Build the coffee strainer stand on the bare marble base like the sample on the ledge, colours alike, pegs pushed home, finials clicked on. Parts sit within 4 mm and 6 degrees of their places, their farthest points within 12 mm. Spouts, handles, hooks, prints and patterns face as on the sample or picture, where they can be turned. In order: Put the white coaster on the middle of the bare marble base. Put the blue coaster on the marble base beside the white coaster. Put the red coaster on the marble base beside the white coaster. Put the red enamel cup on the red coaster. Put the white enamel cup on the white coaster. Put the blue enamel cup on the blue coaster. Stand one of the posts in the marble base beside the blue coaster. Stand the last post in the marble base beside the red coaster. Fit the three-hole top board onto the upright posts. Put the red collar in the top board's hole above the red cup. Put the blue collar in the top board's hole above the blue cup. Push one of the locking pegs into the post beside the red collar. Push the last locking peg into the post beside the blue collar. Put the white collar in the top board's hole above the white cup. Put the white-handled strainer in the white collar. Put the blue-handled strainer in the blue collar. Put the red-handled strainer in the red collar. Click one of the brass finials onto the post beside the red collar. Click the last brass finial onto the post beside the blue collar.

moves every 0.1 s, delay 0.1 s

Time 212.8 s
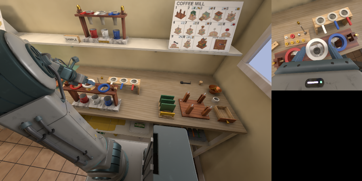C546 R427610376523582553592499461079e458522280 E417546

hold
R500501500
R501500500
hold
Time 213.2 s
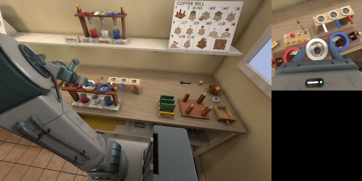C546 R427612376523582553592499461079e455522280 E417546

hold
R500505502
R500510504
R499512503
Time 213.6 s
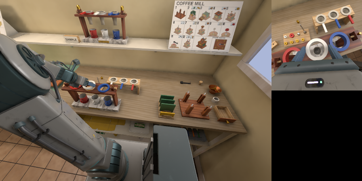C546 R427614377523582553592499461079e453523281 E417546

R500511501
R501507500501500500500
hold
hold
